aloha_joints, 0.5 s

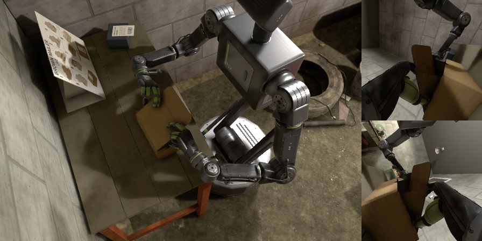R joints 6 30 -2 101 120 -72 -109, 422 -137 916, 48 75 -45, -32 63 71, 69, tips 13 5 124, 24 89 125, 6 89 125, -10 40 66, -21 39 59. L joints 9 29 -20 107 116 -52 -107, 412 34 914, 47 -76 -45, 30 62 -73, 63, tips 12 -10 125, 23 -91 126, 6 -86 125, -10 -40 64, -21 -40 58. Torso joints 395. Base. Camera 618 534 1995, -22 -44 -87, -87 49 -2
[0.158, 0.506, -0.350, 1.875, 2.026, -0.915, -1.874, 0.66, 0.012, -0.010, 0.125, 0.023, -0.091, 0.126, 0.006, -0.086, 0.125, -0.010, -0.040, 0.064, -0.021, -0.040, 0.058, 0.106, 0.524, -0.028, 1.756, 2.101, -1.256, -1.900, 0.72, 0.013, 0.005, 0.124, 0.024, 0.089, 0.125, 0.006, 0.089, 0.125, -0.010, 0.040, 0.066, -0.021, 0.039, 0.059, 0.395, 0.000, 0.000, 0.000]

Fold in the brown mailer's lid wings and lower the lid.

[0.202, 0.587, -0.431, 1.975, 1.833, -0.799, -1.679, 0.61, 0.015, -0.010, 0.125, 0.024, -0.084, 0.126, 0.006, -0.084, 0.125, -0.010, -0.041, 0.060, -0.020, -0.040, 0.055, 0.111, 0.535, -0.027, 1.746, 2.107, -1.259, -1.866, 0.81, 0.022, -0.003, 0.122, 0.024, 0.090, 0.125, 0.006, 0.089, 0.125, -0.010, 0.040, 0.066, -0.021, 0.039, 0.059, 0.395, 0.000, 0.000, 0.000]
